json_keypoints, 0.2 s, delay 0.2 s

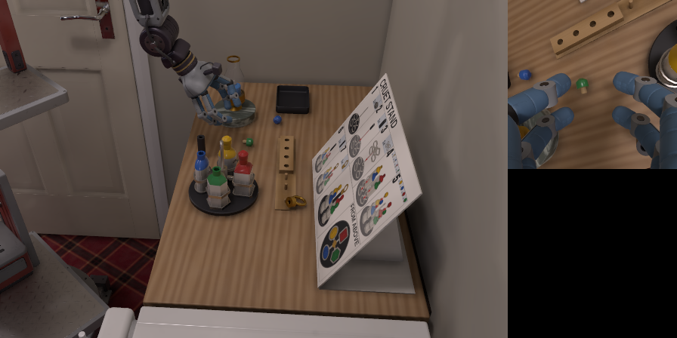R 387 548 134, 42 40 -81, 33 -90 -28, 38, tips 18 -27 146, 18 27 147, -18 27 147, -18 -27 147. Base. Camera 1194 -200 827, -54 56 -62, 72 69 0
{"arm": {"points": [336.2, 499.1, 231.8, 377.5, 573.6, 142.4, 396.6, 521.7, 126.6], "thumb": [18.4, -26.6, 146.4], "index": [18.4, 27.0, 146.9], "middle": [-18.4, 27.3, 146.5], "ring": [-18.4, -27.0, 146.8]}, "base": [0.0, 0.0, 0.000]}

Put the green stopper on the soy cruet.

{"arm": {"points": [377.3, 548.1, 222.3, 378.4, 610.2, 115.8, 397.8, 558.7, 101.2], "thumb": [18.4, -26.4, 146.4], "index": [18.4, 26.1, 146.9], "middle": [-18.4, 26.9, 146.4], "ring": [-18.4, -26.7, 146.8]}}
